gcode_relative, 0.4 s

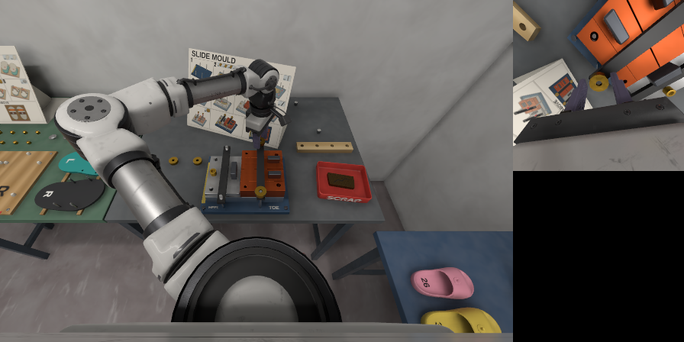R 732 -13 107, 0 1 -100, -89 46 0, 43. Base. Head 0 54. Camera 243 0 609, 58 0 -81, 0 -100 0

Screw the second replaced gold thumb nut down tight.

G91 G1 X0.0 Y0.2 Z0.6 A-0.4 B-0.1 C30.8 S2.7
